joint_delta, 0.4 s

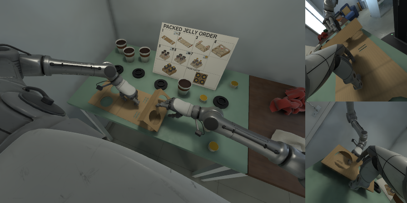R joints 44 33 -77 110 89 -13 -41, 433 140 64, -3 62 -78, -4 78 62, 49, tips 11 7 134, 16 96 135, 7 47 80, -11 43 72. L joints 20 77 -51 117 100 -44 -63, 421 346 7, 0 -1 -100, -6 100 -1, 30, tips 15 -19 122, 16 -83 124, 7 -47 81, -11 -43 71. Torso joints 782. Base. Head 28 57. Camera 114 34 667, 48 26 -84, 47 -88 0

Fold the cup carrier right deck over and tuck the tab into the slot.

R483438510474301444669499t500500500i500499500m500500500r500500500 L500492493494486502506506t500501501i498490504m500500499r500500499 T499 B500500500
